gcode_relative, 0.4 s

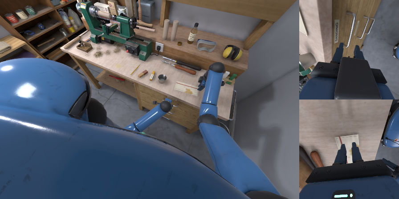R 670 -114 264, 13 1 -99, -99 -11 -13, 20. L 489 65 142, 56 2 -83, -83 -2 -56, 36. Base. Camera 88 30 902, 43 22 -88, 46 -89 0

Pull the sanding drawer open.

T1 G91 G1 X10.9 Y-0.1 Z-0.7 A-0.5 B6.3 C0.0 S20.2
T2 G91 G1 X17.2 Y6.1 Z-31.6 A-0.1 B1.5 C-1.3 S35.7
